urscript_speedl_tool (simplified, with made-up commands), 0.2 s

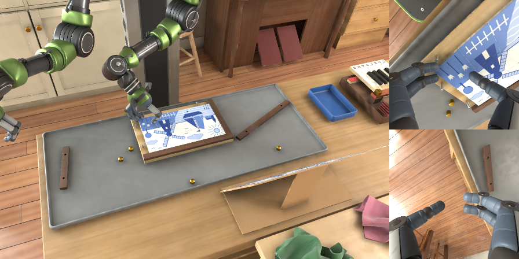R -544 772 656, 3 100 0, 100 -3 -4, 30, tips 0 -24 129, 12 23 130, -12 23 131. L -144 907 873, 16 98 -8, 89 -18 -42, 51, tips 0 34 131, 12 -34 132, -12 -34 132. Base. Camera 1704, 3 73 68, 100 -4 0

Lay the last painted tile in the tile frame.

right: speedl(in_tool([0.000, 0.000, 0.000, 0.00, 0.00, 0.00]), a=5)
right: rq_move(193)
right: set_thumb([0.000, 0.000, 0.000])
right: set_index([0.000, 0.000, 0.000])
right: set_middle([0.000, 0.000, 0.000])
left: speedl(in_tool([-0.002, 0.000, -0.063, 0.00, 0.00, 0.00]), a=5)
left: rq_move(154)
left: set_thumb([0.000, 0.000, 0.000])
left: set_index([0.000, 0.000, 0.000])
left: set_middle([0.000, 0.005, -0.001])
set_base([0.000, 0.000, 0.00])
